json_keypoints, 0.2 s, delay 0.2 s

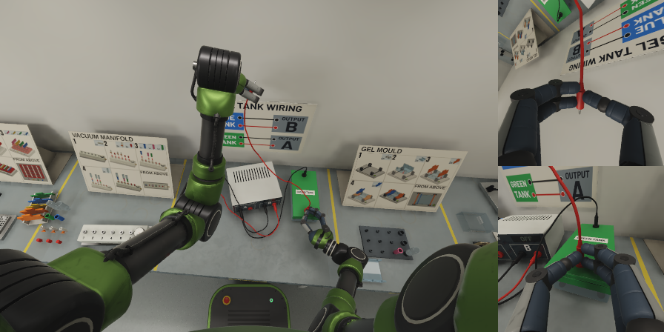R 442 -249 942, 96 22 -16, 23 -97 6, 0, tips 0 -7 143, 12 9 145, -12 7 145. L 623 -6 1399, 44 -51 -74, 69 72 -9, 4, tips 0 11 128, 12 -10 130, -12 -11 130. Base. Head 0 57. Camera 98 1 1829, 54 0 -84, 0 -100 0
{"right": {"points": [326.5, -275.5, 961.7, 439.6, -239.3, 941.4, 444.2, -258.7, 942.6], "thumb": [0.0, -6.8, 142.6], "index": [11.5, 8.6, 145.4], "middle": [-11.5, 6.5, 145.1]}, "left": {"points": [570.3, 54.8, 1488.2, 630.9, 2.3, 1398.1, 614.5, -14.8, 1400.2], "thumb": [0.0, 10.5, 128.2], "index": [11.5, -9.6, 130.2], "middle": [-11.5, -11.1, 130.1]}, "base": [0.0, 0.0, 0.000], "head": [0.000, 1.001]}

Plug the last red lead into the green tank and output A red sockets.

{"right": {"points": [328.3, -275.9, 961.2, 441.2, -240.5, 938.8, 445.7, -259.9, 940.0], "thumb": [0.0, -5.4, 143.2], "index": [11.5, 6.3, 144.9], "middle": [-11.5, 7.0, 144.5]}, "left": {"points": [572.6, 53.8, 1487.7, 631.7, 0.1, 1397.6, 617.9, -14.3, 1399.3], "thumb": [0.0, 0.8, 122.0], "index": [11.5, -1.3, 124.8], "middle": [-11.5, -2.6, 125.4]}, "base": [0.1, 0.0, 0.000], "head": [0.001, 1.001]}
